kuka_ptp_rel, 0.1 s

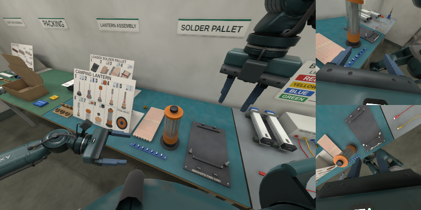R joints 140 65 -103 126 -54 104 116, 295 -254 1103, 0 0 -100, -80 -60 0, 44. L joints 52 64 -76 121 -42 40 -83, 329 69 904, -11 -94 -32, -99 12 -1, 94. Torso joints 341. Base. Camera 113 -15 1279, 75 -14 -64, -18 -98 0

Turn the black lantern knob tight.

END
